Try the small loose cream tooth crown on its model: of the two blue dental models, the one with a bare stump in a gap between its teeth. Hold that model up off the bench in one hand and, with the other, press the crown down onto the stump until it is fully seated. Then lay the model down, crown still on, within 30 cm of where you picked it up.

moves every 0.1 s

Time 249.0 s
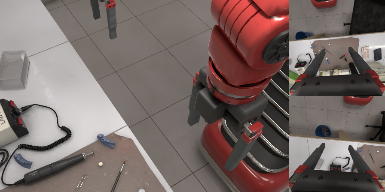C553 R474635407500600500553500415080e524563410 L526608307500600500553500415080e571546324

R501499501500500500460 L501499501500500500460
R496498501500502502460 L498502502500498501460
R489498502500505505460 L494506504502496502460
R478496503499509509500e496512502 L487513508503493505500e495503500
R468495505499513513460e494515504 L480519511505489507500e496519497
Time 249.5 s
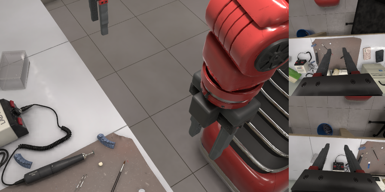C553 R470634407496600500549502413050e523564410 L523610308498600502556503417038e571547324

R461495506499516515468 L476523513506487508500e494525497
R458495505499518517500 L474524514507486509500
R459495503498518517500 L475525514507485508500
R461496500496518518500 L476524514507485508500
R463497497494517518500 L477523515508485508500
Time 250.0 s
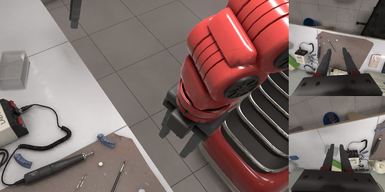C553 R453633409474596502524509403018e521569411 L513620314486599510571517431038e569557323

R465498494492517518500 L477522515509485508500
R470500490490517517500 L478520515509485507500
R474503486488516516500 L480520515509485507500
R479507483486516514500 L480520515509485507500
R485511480484515512500 L481518515509485506500
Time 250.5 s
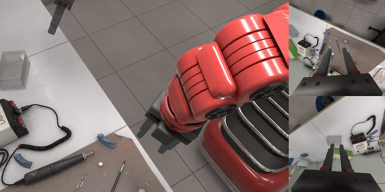C553 R439635404451587498496495400018e523573410 L502631320472594519582533454038e568569323

R491513477482514510500 L482518514509485506500
R498516476481513508500 L483518515510485505500
R502516478482512505500 L486515513509487505500
R504513483486509503500 L489510510507490504500
R505511489489507502500 L493508508505492503500
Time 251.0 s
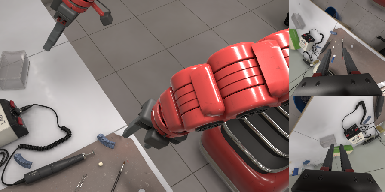C553 R438642395442581487480471406018e526576409 L495638325463590525587543475038e568579324

R504507492490506502500 L494506506504493502500
R504506490490506502500 L494505506504494502500
R508510488488506500500 L493507507506492502500
R513513483485507499500e504523497 L490510510508490503500
R518516480481509497500e488482516 L489513512509488503500e502519502
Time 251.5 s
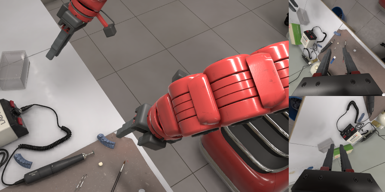C553 R440646391440578481471457415018e527573411 L492641328458586528588546490038e568583325

R522519476478510496500 L489515513510487503500
R527520469475510495500e487490517 L488515512510486503500e502529504
R528513469475510494500 L488513512511486503500
R527514480478510492500e494506510 L491515512511486502500e503531503
R526515488479511491500 L491513512511486502500
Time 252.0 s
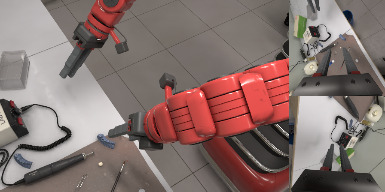C553 R449655381442574466454436439018e524570416 L487648333449580532586549515038e569592329

R525513488479511491500e495511509 L491515512511485502500e505530502
R524511488480511490500 L491513511511486502500
R524512493481513489500e495513510 L492512510512486502500e506528500
R525510494481513488500e494513511 L493512510512486501500e505528500
R523509497481513488500e493514513 L494512509512486501500e507530501
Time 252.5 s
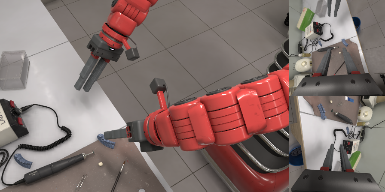C553 R458659374446571454438430463018e524572420 L483653337441574533580546538038e570602333

R523508497481513487500e493514512 L493512510511487501500e506526500
R524506497482513487500e493515510 L494512509511487501500e506526499
R525505497482514488500e494512508 L495513509512487500500e507525500
R525503498482515490500e494512507 L496511508512487500500e507524501
R525503498482516491500e495512506 L496511507512487500500e507523501
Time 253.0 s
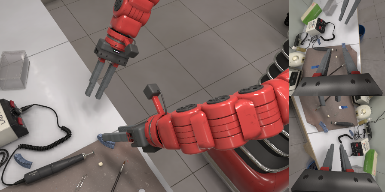C553 R466663371457572445417445493018e522574423 L481660341433566534568537563038e573611337

R525502499482517492500e495512505 L497511506512486501500e507523502
R525501499483518493500e496511505 L498512507512486500500e508523503
R525500500483519494500e496509504 L499512507512487500500e508522505
R525499500483520495500e497509503 L498511507512487500500e507521505
R524499500483521496500e497509502 L499512506512487500500e507521505
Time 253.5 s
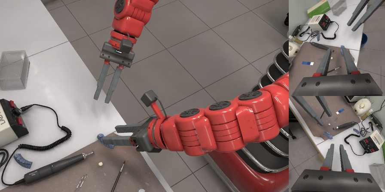C553 R471664369465571439407467515018e522575425 L480665343427561532556525579038e576619341

R523499501483523497500e497509502 L500512506513487500500e508521506
R522498502483524497500e497508502 L502513506513487500500e509521507
R521498503484524498500e497508501 L502512505513487500500e509520508
R521498503485524499500e497508501 L502510504511488500500e508517508
R520498503486523502500e498507500 L502509503510489500500e506515507
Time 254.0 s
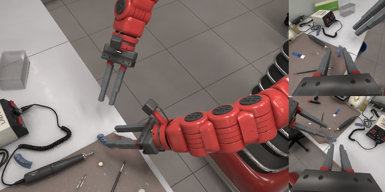C553 R475665367471571435408498539018e521576426 L480671345421555528538507592038e579628346

R519498504487521504500e498507500 L502507503508492500500e505511506
R518498504488520506500e498507500 L502506503506494500500e503508504
R518498504e498507500 L501503502504496500500e501505502
R517497504492515512500e498506499
Re499506499
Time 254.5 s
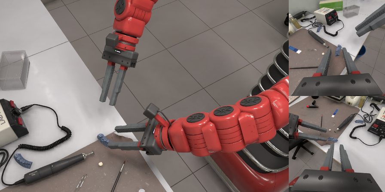C553 R475665367472570435411507545018e521576427 L480673346420553526531500595038e581631348

Re499506499
Re499506499
Re499506499
Re499506499
Re499507500
Re499507500
Re499507500
Re499506500 L501498501
Re499507500 L502497501
Re499506500
Re499506500
Re499507500
Re499507500
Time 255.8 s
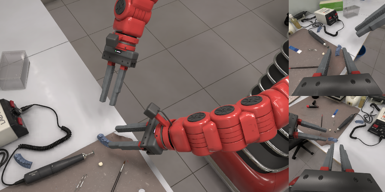C553 R475665367472570434411506545018e521576427 L480673346420553526531500595038e581632349

Re499506500
Re499506500
Re499506500
Re499506500
Re500503497
Re500503497
R501498500500500500500 L500500501
L495505502500501501500
L490512503
R501499501 L489517503500501501500
L492520503
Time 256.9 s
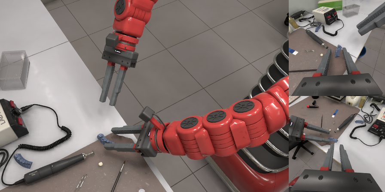C553 R475665367472570434411507545018e521576427 L477678347419552528532500595038e578630346

L495518502
L498513501
L499507500
hold
hold
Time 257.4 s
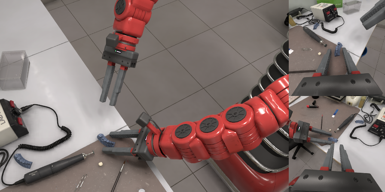C553 R475665367472570434411506545018e521576427 L475683347419552527532500595038e575627343

hold
L502499501500500499462
hold
hold
hold
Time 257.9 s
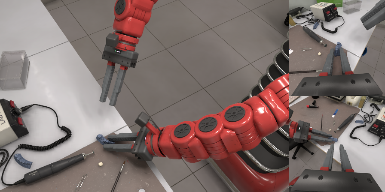C553 R475665367472570434411507545018e521576427 L475683347420553527532500595018e574626343

hold
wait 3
L503490501
R501499499 L504480501500501500500
R500500493500501501500 L509469497499503502500
R501502485499502502500 L517463491497505504500
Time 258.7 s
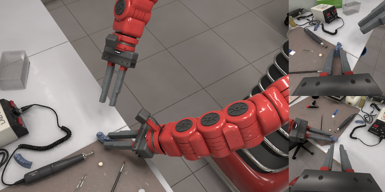C553 R475665366472570434411507545018e521576426 L476680348420553528532500595018e576626344

R502506474498504503500 L529470484496508506500
R502510465498505504500 L539480479495511507500
R500510459497506505500 L543489476495513508500
R499510457497506506500 L544491475494514508500
R499509457497506506500 L545494477494515508500
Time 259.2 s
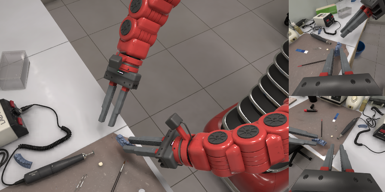C553 R475669352465566434413504550018e529585409 L491670338420549535545510589018e589633341

R498509458497506507500 L545494476494515508500
R498510463498506506500 L541494478494513507500
R497511469 L535495481495511506500
R496511478499503503500 L527496486496509505500
R496510486 L519496489497507504500
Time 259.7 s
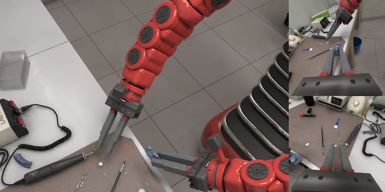C553 R474674336457563435416500555018e536596395 L508669329422544544557522579018e599635331

R497506493499501501500 L512496495
L506497498
hold
hold
hold
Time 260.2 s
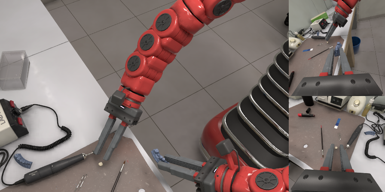C553 R473676334456562435417500556018e537599394 L511668327423544546560525576018e601634328

hold
hold
R501498503 L500499501
hold
hold
R501498501
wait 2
R499503497 Le498504498
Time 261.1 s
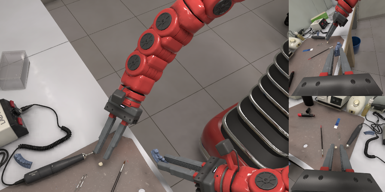C553 R473676335456562435417500556018e537599394 L510668327423544546560525576018e601634328

R497508494499501500500 Le498504498
R496512493 Le498504498
R497514493 Le498504498
R497511495500501500500 Le498504498
R498508497 Le498504498
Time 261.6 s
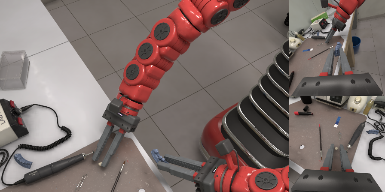C553 R471681332456562435417500556018e536606393 L510668327423544546560525576018e601634328

R500505500 Le498504498
Le498504498
Le498504498
R501498501 Le498504498
Le498504498
R501498501500500501497 Le498504498
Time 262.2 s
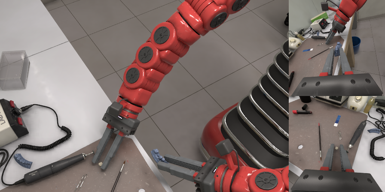C553 R471683331455562435418500557018e535607394 L510668327423544546560525576018e601634328

R501498501500500500496 Le498504498
Le498504498
R501498501500500500497 Le498504498
Le498504498
R501499501500500500497 Le498504498
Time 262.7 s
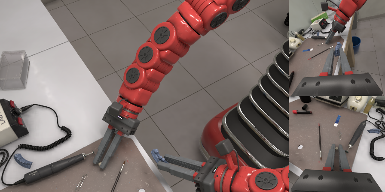C553 R471683331455562435418500557011e536607393 L510668327423544546560525576018e601634328

Le498504498
Le498504498
Le498504498
Le498504498
R501498501499500500496 Le498504498
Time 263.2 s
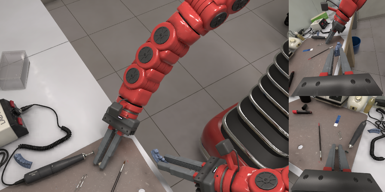C553 R471683331455562435418500557009e535607393 L510668327423544546560525576018e601634328

R501498501499500500509 Le498504498
Le498504498
Le498504498
Le498504498
Le498504498
Le498504498
Le498504498
Le498504498
Le498504498
Le498504498
Le498504498
Le498504498
Le498504498
R502498501 Le498504498
Le498504498
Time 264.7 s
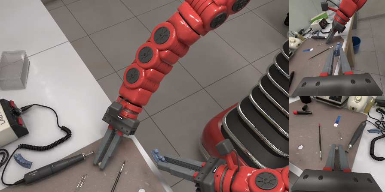C553 R471683331455561435418501557010e536608394 L510668327423544546560525576018e601634328

Le498504498
Le498504498
Le498504498
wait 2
R503490502500500501490 Le498504498
R507482504500499501500 Le498504498
R515475504500494502500 Le498504498
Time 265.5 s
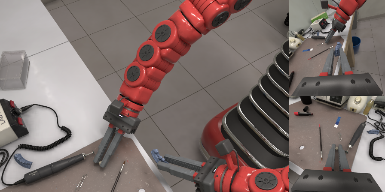C553 R472680331455561435418500557010e537605393 L510668327423544547560525576018e601634328

R520475506501488503500 Le498504498
R523477505500482504500 Le498505498
R523481505500479504500 Le498505498
R523486506499478504500e485488518 Le498505498
R522487505499478504500e481487518 Le498505498
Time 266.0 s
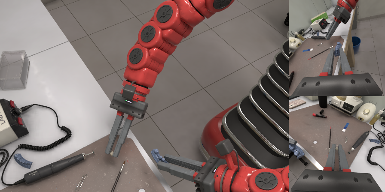C553 R480672333466559427408495539009e537597398 L510668327423544547560525576018e601634328

R522486505499477504500e477487518 Le498505498
R521486506499477505500e477488518 Le498505498
R521486507499477505500e480491516 L500499501e498505498
R521487507499478505500e481492515 Le498505498
R521488507500478504500e482493512
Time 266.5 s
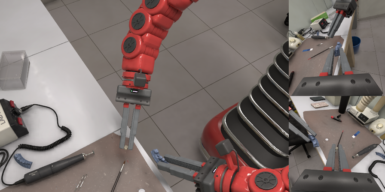C553 R490667335488557419401487506009e530591405 L510669328423544546560525576018e601636329

R522487507499477504500e485494510
R521487507499477505500 L501498501
R522488508499477505500
R522488507500478505500
R522489506500478505500
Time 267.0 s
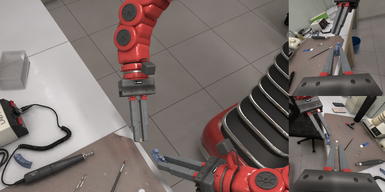C553 R498663337509556418405481477009e526589408 L510668327423544546560525576018e601635329

R522491505499480504500
R520495502499482504500
R517498495499488503500
R514503488500493501500
R511505486500497500500
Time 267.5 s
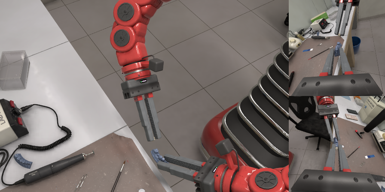C553 R506661337526557422415475453009e525591406 L510668328423544546560525576018e601635329

R508505488
R504502493
hold
hold
hold
hold
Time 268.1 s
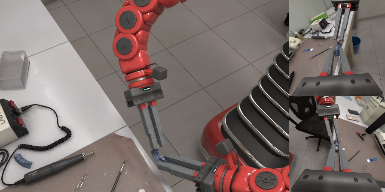C553 R508662333527557423416476452009e526592403 L510668327423544546560525576018e601635329

R501499500
R502499499
R503499497
R503499496
R503500496
R503500496
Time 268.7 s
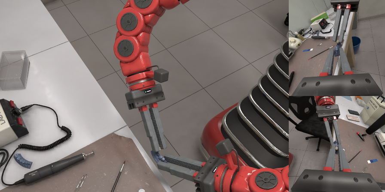C553 R509662332527557423416476452009e526592402 L510668328423544546560525576018e601635329

R503499497
R503499497
hold
R501500500
R500500501
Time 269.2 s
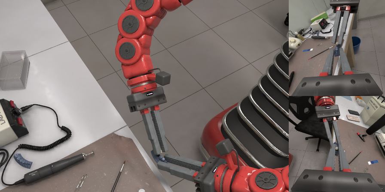C553 R510663330527557423416476452009e526592401 L510668327423544546560525576018e601635329

R500500501
R500500501
R501501501
R501501501
R501501500
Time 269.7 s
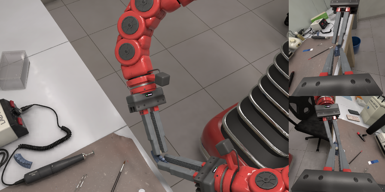C553 R510664330527557423416476452009e526593401 L510668327423544546560525576018e601635329

hold
R500500501
R500500501
R500501501
hold
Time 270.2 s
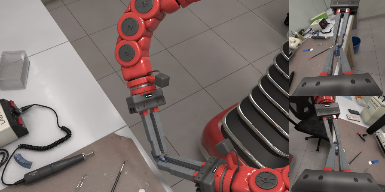C553 R509664330527557423416476452009e526594401 L510668328423544546560525576018e601635329

R500501501
hold
R500500501
R500500501
R500500501
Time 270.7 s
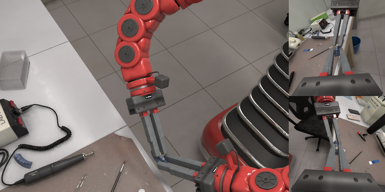C553 R509665330527557423416476452009e526595401 L510668328423544546560525576018e601635329

R500500501
R500500501
hold
R500500501
R500501500
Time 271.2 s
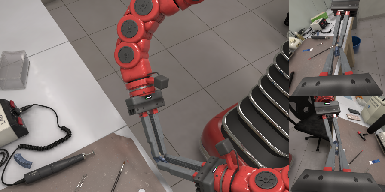C553 R509666330527557423416476452009e526596402 L510668328423544546560525576018e601635329

hold
R501498501 L501498501
hold
L501498501
hold
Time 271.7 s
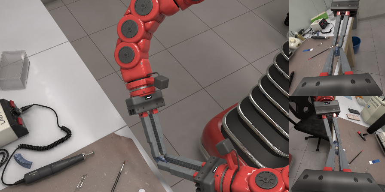C553 R509666330527557423416476452009e526596401 L510668328423543546560525576018e601635329

hold
hold
R501498501500500500510
R501498501500500500507
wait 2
R501497502
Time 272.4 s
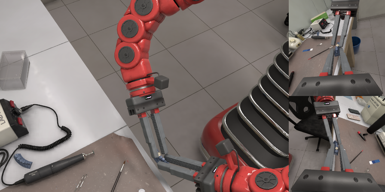C553 R509666330527557423416476452016e526595401 L510668328423544546560525576018e601635329

R501492504
R500486508
R497482517
R494481524
R491482527
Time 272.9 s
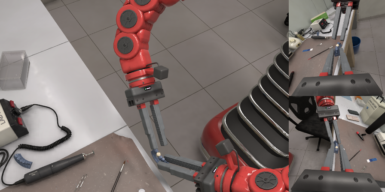C553 R509661333527557423415476453016e525590404 L510668328423544547560525576018e601635329

R491486524
R495492516
hold
hold
hold
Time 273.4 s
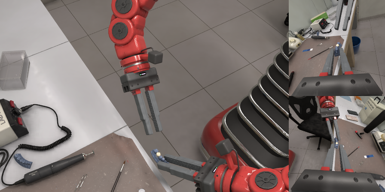C553 R506657340527557423416476452016e524587408 L510668328423544546560525576018e601635329

R492494513 L492499505501498499500e493505503
R482490526 L483500510502495497500
R474488536 L470501518504491495500
R472487538 L461501523506488494500
R475488535 L455503527506487493500
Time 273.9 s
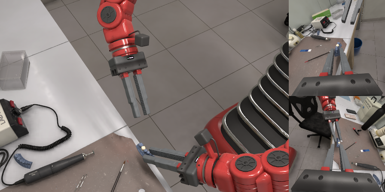C553 R497654352527558423415475453016e521587415 L500669333421546541553517583018e595636334

R479490530 L453503527506486492500
R485492522 L453503528506486492500
R488494516 L455504526506485492500
R494496510 L457510525506486493500
R498497505 L463517523505488494500
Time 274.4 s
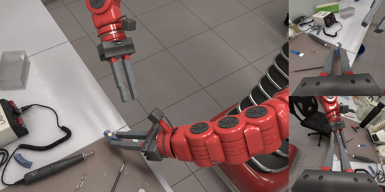C553 R491651360527557423416476452016e516588422 L481672344420551532539504592018e581631343

L476523515503491496500
L490524507
L499520501
L502512499
L502507499
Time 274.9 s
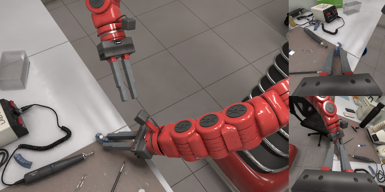C553 R491651360527557423416476452016e516588422 L475681347420553527532500595018e576628343

L502504500
L501503501
L502502501
hold
L502500500
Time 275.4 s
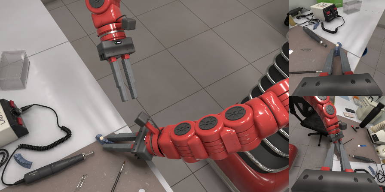C553 R491651360527557423416476452016e516588422 L475683347419553527532500595018e575629343

hold
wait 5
R501499499
hold
hold
hold
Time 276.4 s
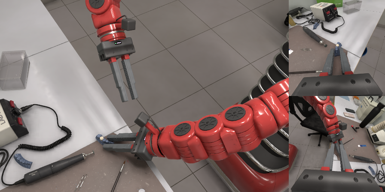C553 R491651360527557423416476452016e516588422 L475683347420553527532500595018e575629343

L502499501500500500519
hold
hold
hold
L502498501
